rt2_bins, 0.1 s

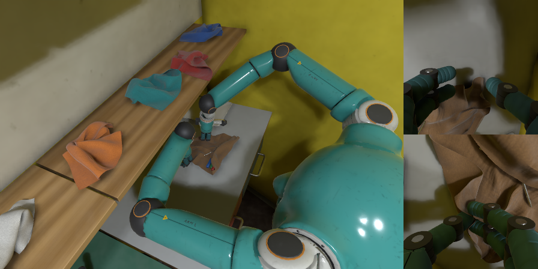R 584 -121 877, 24 -11 -96, -63 74 -24, 0, tips 0 -6 146, 12 4 148, -12 4 148. L 585 50 886, 38 -6 -92, 92 13 37, 33, tips 0 26 146, 12 -24 147, -12 -25 147. Base. Camera 50 418 1659, 50 -49 -71, -75 -66 -7

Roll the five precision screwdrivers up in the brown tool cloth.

0 132 125 128 124 126 138 255 128 128 128 128 128 128 128 128 128 130 127 128 127 127 129 187 128 128 128 128 128 128 128 128 128 128 128 128
